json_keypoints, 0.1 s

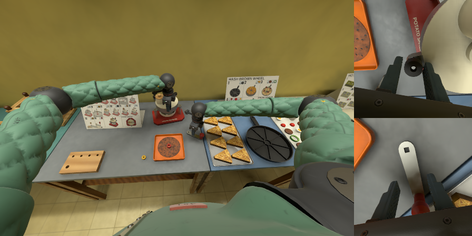R 585 -262 59, 0 0 -100, 71 -71 0, 45. L 741 -114 172, 0 0 -100, 90 -44 0, 34. Base. Head -14 47. Camera 142 -24 738, 65 -16 -74, -24 -97 0
{"right": {"points": [584.6, -262.3, 179.0, 561.8, -239.5, 59.0, 607.4, -285.2, 59.0]}, "left": {"points": [741.3, -114.5, 292.1, 765.3, -126.1, 172.0, 717.1, -102.5, 172.1]}, "base": [0.0, 0.0, 0.000], "head": [-0.243, 0.828]}

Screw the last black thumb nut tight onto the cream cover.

{"left": {"points": [742.1, -114.6, 291.5, 768.6, -113.9, 171.5, 715.0, -114.9, 171.6]}, "base": [0.0, 0.1, 0.000]}
